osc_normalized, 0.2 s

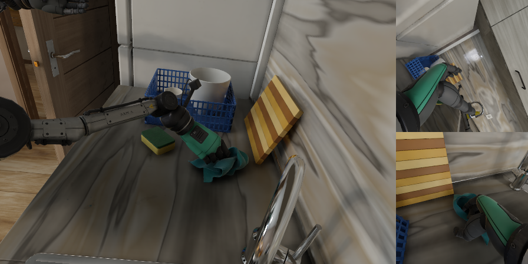R 701 -413 23, 56 8 -82, 12 -99 -1, 30, tips 15 18 124, 15 82 125, 6 44 74, -10 40 64, -22 39 59. L 509 67 368, -6 -98 17, -99 8 8, 96, tips 15 12 123, 21 -106 124, 4 -106 125, -13 -107 122, -28 -104 102. Camera 232 -758 462, 62 56 -55, 72 -69 11

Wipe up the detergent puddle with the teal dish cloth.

[-0.021, 0.005, 0.143, 0.000, 0.000, 0.000, 0.44, 0.000, 0.000, 0.000, 0.002, -0.038, 0.005, 0.000, 0.000, 0.000, 0.000, 0.000, 0.009, 0.000, 0.000, 0.000, 0.000, 0.000, 0.000, 0.000, 0.000, 0.000, -1.00, 0.000, 0.000, 0.000, 0.000, 0.000, 0.000, 0.000, 0.000, 0.000, 0.000, 0.000, 0.000, 0.000, 0.000, 0.000]
